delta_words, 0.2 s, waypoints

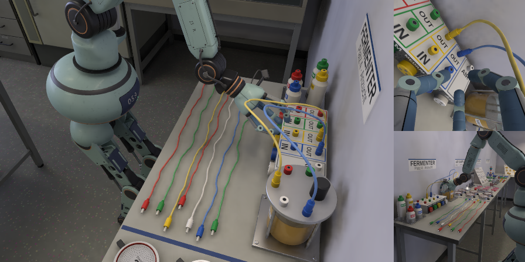R 231 606 667, 78 53 -33, -8 -43 -90, 31, tips 0 -24 146, 20 12 146, -21 12 147. Base. Camera 756, -1 69 72, 100 1 0

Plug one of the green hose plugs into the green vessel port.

R left 35 up 2 near 37 tipnear 9 ccw 4 tipleft 15t500500500i500500500m499501499 B500500500
